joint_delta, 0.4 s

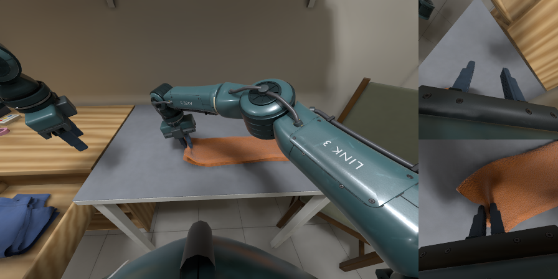R joints 97 -17 -116 41 -73 89 55, 530 55 211, 1 -25 -97, 0 -97 25, 9. L joints 123 71 -108 113 97 -89 -14, 430 331 343, 20 -1 -98, 80 58 16, 49. Torso joints 297. Base. Head -3 41. Camera 113 -5 604, 75 -4 -66, -5 -100 0

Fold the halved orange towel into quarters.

R556569539589521495514496 B500500500
